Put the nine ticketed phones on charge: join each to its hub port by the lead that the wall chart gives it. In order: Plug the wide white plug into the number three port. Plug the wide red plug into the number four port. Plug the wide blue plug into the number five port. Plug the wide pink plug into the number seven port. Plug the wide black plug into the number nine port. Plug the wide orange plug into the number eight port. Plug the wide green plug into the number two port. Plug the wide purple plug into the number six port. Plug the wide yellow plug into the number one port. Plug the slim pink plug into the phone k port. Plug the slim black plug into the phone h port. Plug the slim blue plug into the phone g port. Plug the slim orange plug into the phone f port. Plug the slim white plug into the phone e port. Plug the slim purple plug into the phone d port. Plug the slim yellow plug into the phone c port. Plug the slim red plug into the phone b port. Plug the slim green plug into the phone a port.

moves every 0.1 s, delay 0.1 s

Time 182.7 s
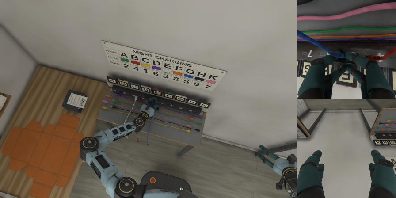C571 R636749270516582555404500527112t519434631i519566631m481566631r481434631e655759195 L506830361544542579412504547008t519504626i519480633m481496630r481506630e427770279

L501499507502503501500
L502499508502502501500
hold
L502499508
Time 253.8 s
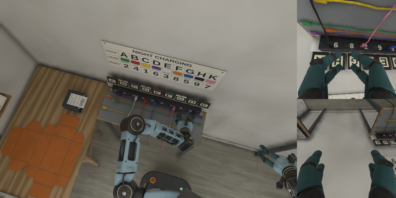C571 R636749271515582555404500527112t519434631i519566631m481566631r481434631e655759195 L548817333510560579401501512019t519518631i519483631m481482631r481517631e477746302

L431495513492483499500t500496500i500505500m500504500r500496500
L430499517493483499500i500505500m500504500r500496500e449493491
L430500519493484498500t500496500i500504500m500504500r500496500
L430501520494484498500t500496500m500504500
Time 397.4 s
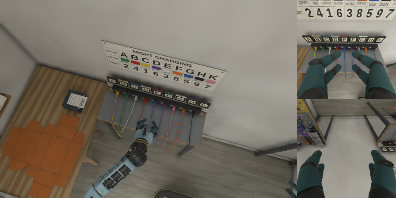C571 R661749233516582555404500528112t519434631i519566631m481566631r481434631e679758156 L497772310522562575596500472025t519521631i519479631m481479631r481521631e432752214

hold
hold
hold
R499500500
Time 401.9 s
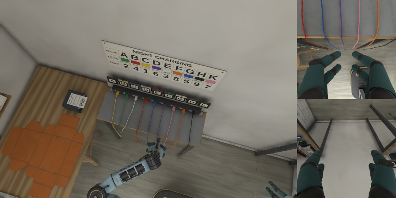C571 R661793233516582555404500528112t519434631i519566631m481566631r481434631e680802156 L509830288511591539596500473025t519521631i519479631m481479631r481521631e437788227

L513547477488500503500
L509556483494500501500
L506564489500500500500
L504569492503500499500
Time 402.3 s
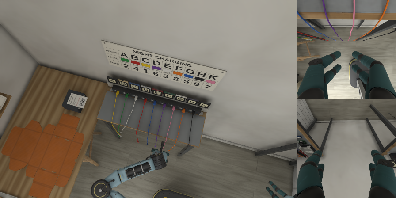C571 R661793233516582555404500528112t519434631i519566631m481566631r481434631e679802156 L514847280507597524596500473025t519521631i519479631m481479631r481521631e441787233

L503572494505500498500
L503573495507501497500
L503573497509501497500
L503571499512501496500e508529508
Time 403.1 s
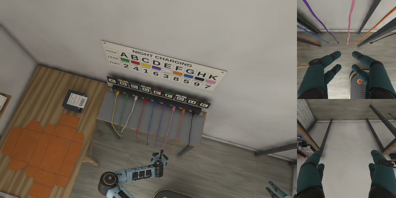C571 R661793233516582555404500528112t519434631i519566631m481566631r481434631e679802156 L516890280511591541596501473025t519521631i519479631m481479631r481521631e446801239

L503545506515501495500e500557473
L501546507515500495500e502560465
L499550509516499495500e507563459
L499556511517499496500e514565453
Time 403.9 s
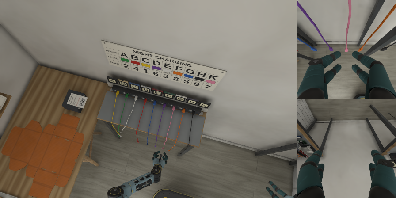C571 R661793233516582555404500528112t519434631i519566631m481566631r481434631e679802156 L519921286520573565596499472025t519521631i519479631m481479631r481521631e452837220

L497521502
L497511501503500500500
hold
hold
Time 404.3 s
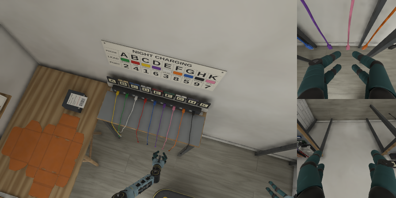C571 R661793233516582555404500528112t519434631i519566631m481566631r481434631e679802157 L519928287520570569596499472025t519521631i519479631m481479631r481521631e457845213

hold
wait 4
L499499501
hold
hold
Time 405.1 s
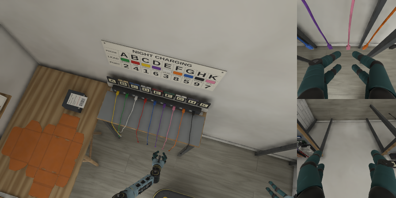C571 R661793233516582555404500528112t519434631i519566631m481566631r481434631e679802157 L518928287520569569596500472025t519521631i519479631m481479631r481521631e457845212

hold
L502501502501498500500
L505503504503495500500
L509505507505492499500
L511508510507489499500
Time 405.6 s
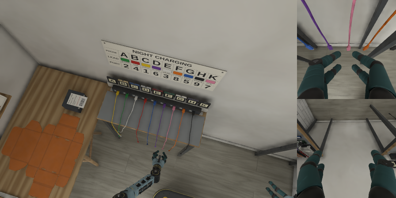C571 R661793233516582555404500528112t519434631i519566631m481566631r481434631e679802157 L519929288519569570597500474025t519521631i519479631m481479631r481521631e459846212

L510511512506490499500
L507513513505492500500
L504512511e530516489
L503509508e522511492
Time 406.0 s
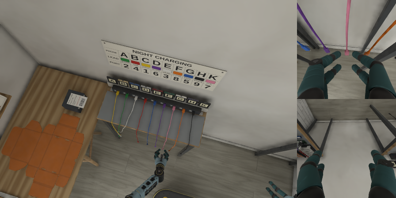C571 R661793232516582555404500528112t519434631i519566631m481566631r481434631e679802156 L522931292512564576599500484025t519521631i519479631m481479631r481521631e469854206

L501506504
hold
hold
hold
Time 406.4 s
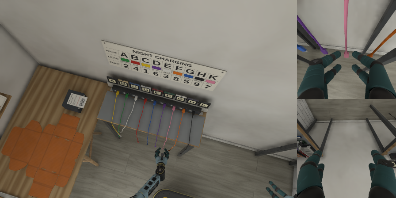C571 R661793233516582555404500528112t519434631i519566631m481566631r481434631e679802156 L522934294511563577599501486025t519521631i519479631m481479631r481521631e475857204

hold
Lt500495500i500505500m500505500r500495500
hold
Lt500495500i500505500m500505500r500495500
Lt500495500i500505500m500505500r500495500
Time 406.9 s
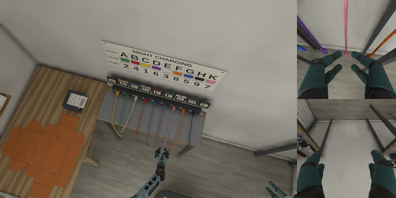C571 R661793233516582555404500528112t519434631i519566631m481566631r481434631e679802156 L523934295511563577599501486019t519517631i519482631m481482631r481519631e475857204

Lt500495500i500505500m500505500r500495500
Lt500495500i500505500m500505500r500495500
Lt500495500i500505500m500505500r500495500
Lt500501500i500500499m500505500r500495500
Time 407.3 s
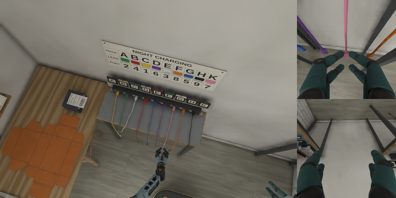C571 R661793233516582555404500528112t519434631i519566631m481566631r481434631e679802156 L523934295511563577599501486010t519512631i519487631m481487631r481513631e475857204

Li500500499m500505500r500495500
Lt500501499m500505500r500495500
Lm500505500r500495500
Lt500494498i500509497m500507497r500493497
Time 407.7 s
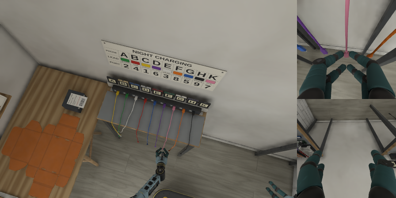C571 R661793233516582555404500528112t519434631i519566631m481566631r481434631e679802156 L523934295511563577599501486011t519513631i519486631m481493631r481508631e475857204

Lt500485493i500522489m500520488r500480488
Lt500477488i500533480m500531477r500469478
Lt500476486i500534477m500532475r500468475
Lt500477488r500469477
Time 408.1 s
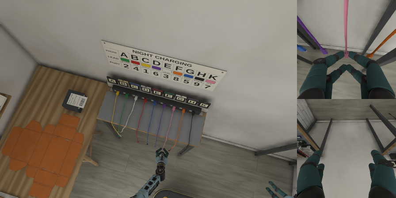C571 R661793233516582555404500528112t519434631i519566631m481566631r481434631e679802156 L523934295511563577599501486006t519511630i519488630m481495630r481505630e475857204

Lt500478488m500531476
Lr500469477
Li500534477
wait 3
L500499497499501500500
L500498492497503500500e494498496
L501496485494506501500e488496494
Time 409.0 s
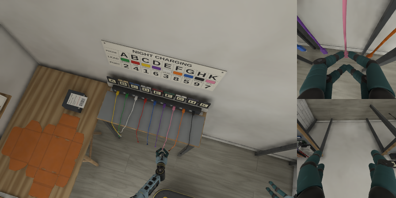C571 R661793233516582555404500528112t519434631i519566631m481566631r481434631e679802156 L523934294511563577599501485005t519510630i519488630m481496630r481505630e475857204

L503494478492509501500e482493493
L506492471489513502500e475489497
L509490467487516503500
L515487464484517504500
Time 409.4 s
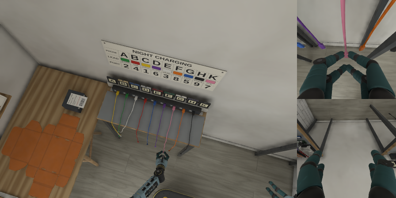C571 R661793233516582555404500528112t519434631i519566631m481566631r481434631e679802156 L524932287517570569597501475005t519510630i519488630m481496630r481505630e470855202

L522484464483517506500
L530481465482517507500
L535478466482516508500
L537472468482516508500
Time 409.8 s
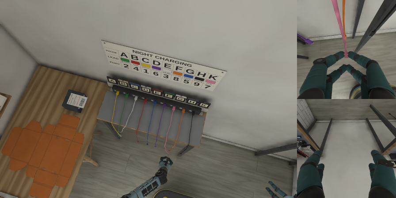C571 R661793233516582555404500528112t519434631i519566631m481566631r481434631e679802156 L531927276523582552591501458005t519510630i519488630m481496630r481505630e462850207

L537465470482515509500e508497528
L534456473483513509500e512498529
L531448476484512510500
L527440480485511510500
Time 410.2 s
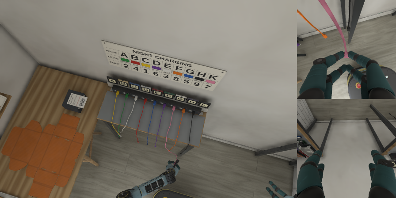C571 R661793233516582555404500528112t519434631i519566631m481566631r481434631e679802156 L541918268521591535584501446005t519510630i519488630m481496630r481505630e464849215

L524435482486510509500
L519432486489508508500e522496532
L515430490491506506500e521493533
L509429494e519491531
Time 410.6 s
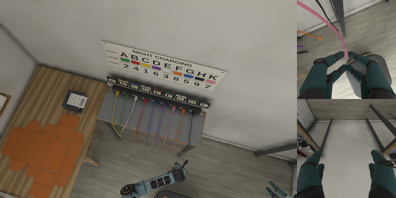C571 R661793233516582555404500528112t519434631i519566631m481566631r481434631e679802156 L550896261515597518578500437005t519510630i519488630m481496630r481505630e470849223

L506428497
L503427500499501501500e515487530
L501427502500500500500e511476538
L501427505502499499500e507465545
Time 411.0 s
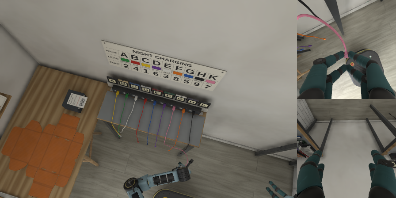C571 R661793233516582555404500528112t519434631i519566631m481566631r481434631e679802157 L552874260513598515576499435005t519510630i519488630m481496630r481505630e475846232

L501428508504498498500e504456547
L503430513506496496500e502450545
L505432517509493494500e500446540
L507433523512490492500e498444535
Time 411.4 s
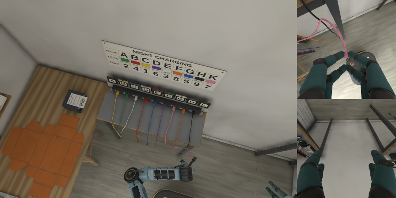C571 R661793233516582555404500528112t519434631i519566631m481566631r481434631e679802157 L553852263516597520577500437005t519510630i519488630m481496630r481505630e476834246

L508435528515489490500e497443529
L509436531517488489500e500453522
L510438533518487488500e505462517
L512442536518487488500
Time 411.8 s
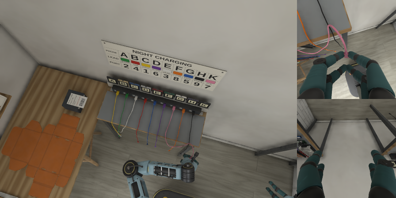C571 R661793233516582555404500528112t519434631i519566631m481566631r481434631e679802157 L556831272522590537584502447005t519510630i519488630m481496630r481505630e476817256

L513447540519488489500
L515454545520489489500
L516460550521489490500
L516466554521489491500
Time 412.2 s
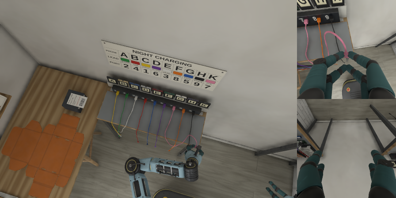C571 R661793233516582555404500528112t519434631i519566631m481566631r481434631e679802156 L561814286526578557591500458005t519510630i519488630m481496630r481505630e480809260

L517471557521490492500
L517475559519491493500t500479489i500535476
L517479561516493494500
L518485563512495496500
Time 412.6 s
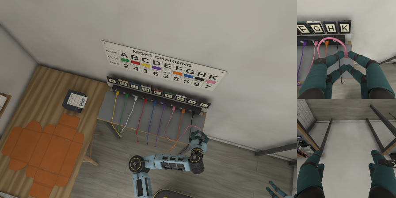C571 R661793233516582555404500528112t519434631i519566631m481566631r481434631e679802156 L566806302525564573595500468005t519510630i519488630m481496630r481505630e485806262

L518490564507497497500
L517495564503498499500e527491504
L516499563500499500500e529489503
L515502560499500500500e532486503
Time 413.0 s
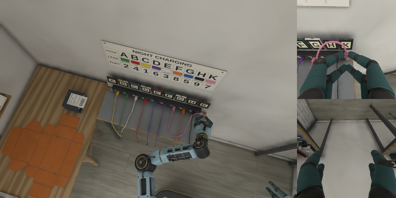C571 R661793233516582555404500528112t519434631i519566631m481566631r481434631e680802156 L573802323523557579596500472005t519510630i519489630m481496630r481505630e493804264

L514503555498500500500
L511504546497500501500
L509505537
L506505526498500501500
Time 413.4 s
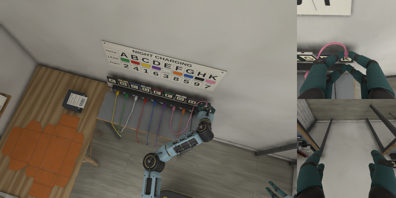C571 R661793233516582555404500528112t519434631i519566631m481566631r481434631e679802157 L578802341522560577596499473005t519510630i519489630m481496630r481505630e504799264

L503504518
hold
hold
L499501501
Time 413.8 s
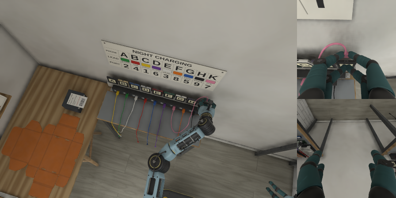C571 R661793233516582555404500528112t519434631i519566631m481566631r481434631e679802157 L580803348521562576596500473005t519510630i519489630m481496630r481505630e510796264

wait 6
L498499499
hold
hold
L498501497500500501500
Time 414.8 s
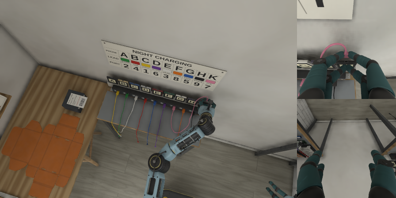C571 R661793233516582555404500528112t519434631i519566631m481566631r481434631e679802157 L580804349521561576596500473005t519510630i519489630m481496630r481505630e510796263

L498503496500500502500
L498505495501500503500
L497507495501499503500
L498507496
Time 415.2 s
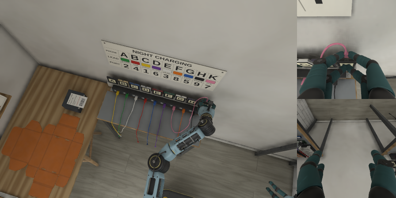C571 R661793233516582555404500528112t519434631i519566631m481566631r481434631e679802157 L579805348520562576596502473005t519510630i519489630m481496630r481505630e510797264

L498507498
L498506499500500501500
L498506500
L499506500
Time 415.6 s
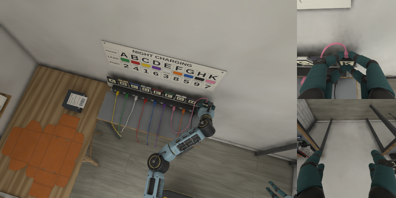C571 R661793233516582555404500528112t519434631i519566631m481566631r481434631e679802157 L579807347518562577596504474005t519510630i519489630m481496630r481505630e509798263

L499506500
L499507501
L499508501t499480490i501535475
L499508501
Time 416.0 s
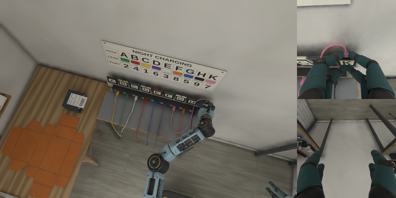C571 R661793232516582555404500528112t519434631i519566631m481566631r481434631e679802157 L579808347518561577596504474005t519510630i519489630m481496630r481505630e509799263

L499508501
L499509502
L499509502
L499509502
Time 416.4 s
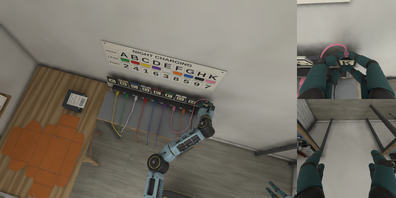C571 R661793232516582555404500528112t519434631i519566631m481566631r481434631e679802156 L579809347519561577596504474005t519510630i519489630m481496630r481505630e509799263

L499509502
L499510502
Lt499479489i501534476
hold
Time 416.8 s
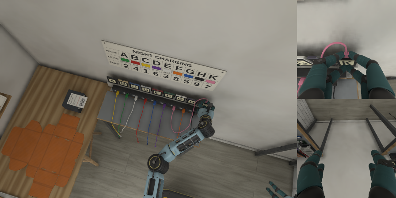C571 R661793232516582555404500528112t519434631i519566631m481566631r481434631e680802156 L579810348519560577596504474005t519510630i519489630m481496630r481505630e509800263

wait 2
L499505501
L499503500
L499501500
L499499499
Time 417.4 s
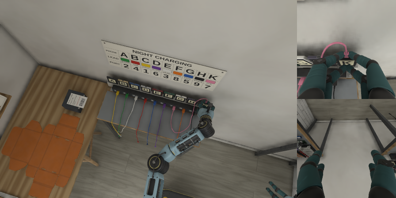C571 R661793232516582555404500528112t519434631i519566631m481566631r481434631e679802156 L579810347519561577596504474005t519510630i519489630m481496630r481505630e509800263

hold
Lt500484493i501527484m500525484r500476484
Lt500494498i500510496m500509496r500491496
Lt500501500i500499500m500499500r500501500
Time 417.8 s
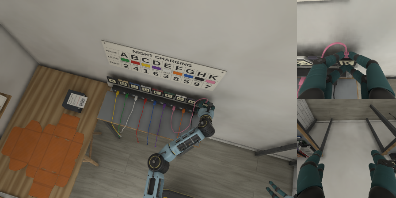C571 R661793233516582555404500528112t519434631i519566631m481566631r481434631e680802156 L579809347518561577596504474005t518510630i519489630m481496630r481505630e510799263

Lt500503500i500497500m500497500r500503500
Lt500505500i500496500m500495500r500505500
Lt500511500i500490500m500487500r500512500
Lt500509500i500490500m500487500r500512500
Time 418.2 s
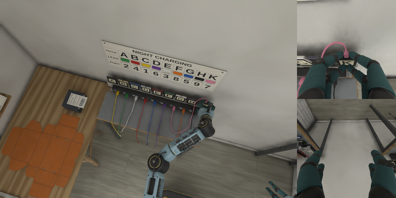C571 R661793233516582555404500528112t519434631i519566631m481566631r481434631e679802156 L580809347518562577596504474012t518514630i519486630m481492631r481508630e510799263

L498499499t500505500i500495500
Lr500505500
hold
Lt500499501i500501501
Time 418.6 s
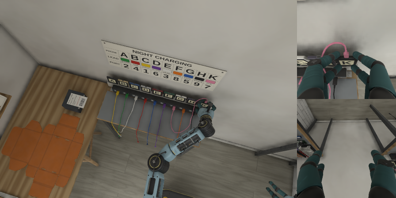C571 R661793233516582555404500528112t519434631i519566631m481566631r481434631e679802156 L579809347518562577596504474028t518522630i519478631m481480631r481520631e509799263

hold
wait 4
L498499495
L496498491e493500501
L494496482e486503501
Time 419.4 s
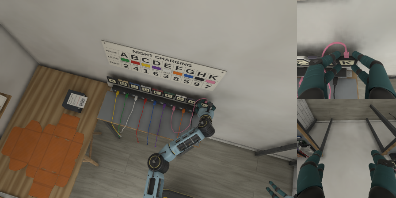C571 R661793233516582555404500528112t519434631i519566631m481566631r481434631e679802157 L579809347518562577596504474026t518521631i519479631m481480631r481520631e509799263

L491495472e481504502
L488493460e475508501
L485492451499500500500e474507501
L482491445495500501500e474505500
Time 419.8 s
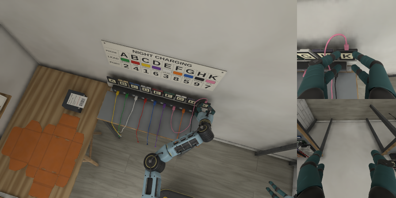C571 R661793233516582555404500528112t519434631i519566631m481566631r481434631e679802157 L577808340518561577596504474026t518521631i519479631m481480631r481520631e503801264

L481491442491500502500e480501500
L479491442486500503500e486498500
L479492443481500504500e492496500
L478493445478500504500e497493501
